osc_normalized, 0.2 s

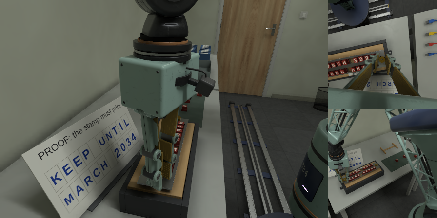R 583 306 109, 0 0 -100, 34 94 0, 25. Base. Camera 512 624 413, 18 -88 -43, -98 -21 3

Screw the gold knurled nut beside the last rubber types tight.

[0.009, 0.018, 0.000, -0.006, 0.003, -0.486, 0.80, 0.000, 0.000, 0.000]
